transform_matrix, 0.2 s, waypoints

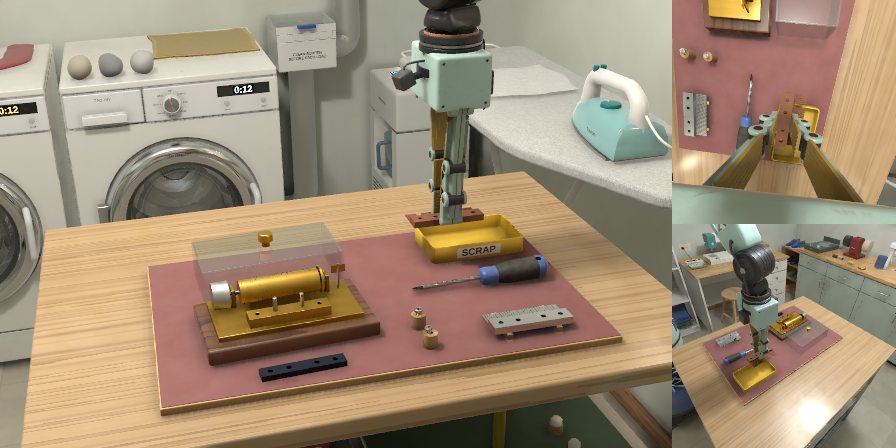R 355 -638 103, 1 1 -100, 4 -100 -1, 23. Camera 755 580 652, -17 -90 -41, -98 20 -3
matrix: 0.999 0.035 0.012 0.355 0.035 -0.999 0.014 -0.638 0.012 -0.014 -1.000 0.103; gripper: 0.023

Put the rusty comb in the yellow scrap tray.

matrix: 1.000 0.026 0.001 0.309 0.026 -1.000 -0.001 -0.665 0.001 0.001 -1.000 0.085; gripper: 0.000
